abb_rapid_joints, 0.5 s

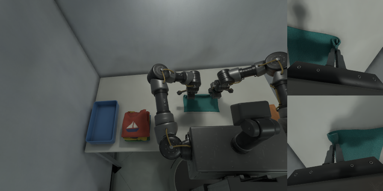R joints 105 9 -118 106 -61 -10 96, 534 -79 37, 29 2 -96, -96 1 -29, 7. L joints 104 10 -117 105 -62 -10 92, 541 84 37, 29 -3 -96, 96 -2 29, 6. Torso joints 633. Base. Camera -127 278 1074, 55 13 -83, 1 -99 -14
T_ROB_R: MoveAbsJ [104.9,8.7,-118.4,106.5,-61.5,-10.0,96.3], vmax, fine, tool0;
T_ROB_R: g_MoveTo 6.9;
T_ROB_L: MoveAbsJ [103.7,10.4,-117.0,105.2,-62.2,-9.9,91.6], vmax, fine, tool0;
T_ROB_L: g_MoveTo 6.0;
Set_torso [632.6];
Set_base [0.0,0.0,0.0];

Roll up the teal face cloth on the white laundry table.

T_ROB_R: MoveAbsJ [103.5,5.7,-122.2,117.8,-64.8,-34.2,110.0], vmax, fine, tool0;
T_ROB_R: g_MoveTo 7.0;
T_ROB_L: MoveAbsJ [102.4,8.6,-121.1,117.3,-63.8,-35.1,104.5], vmax, fine, tool0;
T_ROB_L: g_MoveTo 4.1;
Set_torso [633.9];
Set_base [-0.1,0.0,0.0];
